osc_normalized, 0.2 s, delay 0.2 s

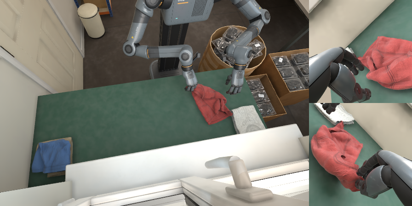R 478 -47 87, 0 0 -100, 98 20 0, 0, tips 18 44 121, 25 60 125, 6 58 125, -13 52 121. L 541 181 108, 1 1 -100, -99 16 -1, 45, tips 17 -16 123, 26 -78 124, 6 -78 125, -15 -77 121. Base. Camera 901 -366 974, -37 8 -93, 19 98 1

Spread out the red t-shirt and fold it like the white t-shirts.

[0.000, 0.000, 0.000, 0.000, 0.000, 0.000, 1.00, 0.000, 0.000, 0.000, 0.000, 0.000, 0.000, 0.000, 0.000, 0.000, 0.000, 0.000, 0.000, 0.002, -0.139, -0.047, 0.002, 0.003, -0.048, -0.04, 0.000, 0.000, 0.000, 0.000, 0.000, 0.000, 0.000, 0.000, 0.000, 0.000, 0.000, 0.000, 0.000, 0.000, 0.000]
